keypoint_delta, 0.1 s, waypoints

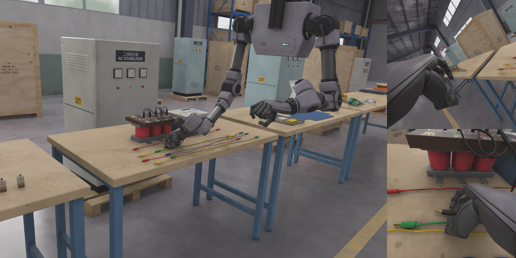R -105 554 1627, -40 87 -29, -40 12 91, 10, tips 16 29 107, 22 64 109, 5 44 75, -11 41 66, -27 38 59. L 263 269 1183, -60 80 -4, 79 60 13, 10, tips 16 -29 108, 22 -63 109, 5 -44 74, -11 -40 66, -27 -38 59. Base. Camera 552, 2 26 97, 100 -7 0

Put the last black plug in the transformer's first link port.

R500502500500500505503499496t500501502i500499500m500500500r500500500l500500500 L500500501503503500496497499t500500500i500500500m500500501r500500500l500500499 B499500500
